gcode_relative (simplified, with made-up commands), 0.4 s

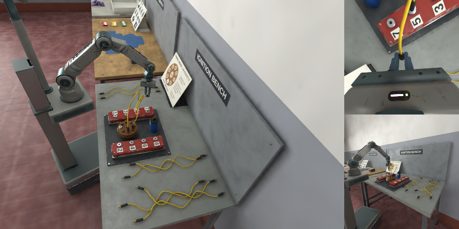R 536 -269 151, -20 -19 -96, -71 71 0, 14. Base. Camera -128 -1338 1210, 47 53 -71, 80 -59 9

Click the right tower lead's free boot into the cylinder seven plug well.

G91 G1 X-37.3 Y-62.5 Z7.5 A-19.4 B17.7 C17.1 S0.5
